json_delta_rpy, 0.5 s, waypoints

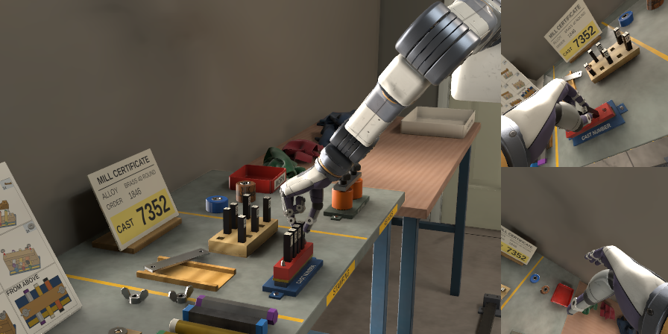R 625 8 1422, 0 0 -100, 100 0 0, 96, tips 15 -12 123, 21 106 124, 4 106 125, -13 107 122, -28 104 102. L 365 373 951, 3 0 -100, -100 -3 -3, 2, tips 15 -35 124, 16 -59 126, 7 -45 63, -10 -43 56, -22 -42 51. Camera -110 1696 1460, 39 -88 -27, -91 -40 0

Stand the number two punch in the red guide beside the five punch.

{"right": {"position": {"x": 0.1, "y": 0.2, "z": 0.0}}, "left": {"position": {"x": -0.2, "y": 0.1, "z": -1.0}, "rotation": {"roll": 0.0, "pitch": 0.1, "yaw": 0.0}, "grip": 0.09, "thumb": {"thumb_x": 0.8, "thumb_y": 3.5, "thumb_z": 0.1}, "index": {"index_x": 0.0, "index_y": -4.2, "index_z": 0.1}, "middle": {"middle_x": 0.0, "middle_y": 0.0, "middle_z": 2.0}, "ring": {"ring_x": -0.3, "ring_y": 0.5, "ring_z": 0.1}, "little": {"little_x": 0.0, "little_y": 1.0, "little_z": 1.0}}}
